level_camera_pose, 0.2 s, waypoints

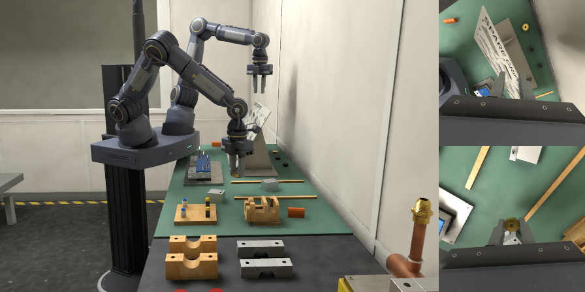R 61 370 1127, 1 100 0, 67 -1 -74, 26. L 185 127 1611, 0 100 0, 88 0 -48, 25. Base. Camera 449, 0 24 97, 100 0 0
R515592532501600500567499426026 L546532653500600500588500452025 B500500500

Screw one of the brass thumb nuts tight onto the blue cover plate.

R504590543500600500587500451000
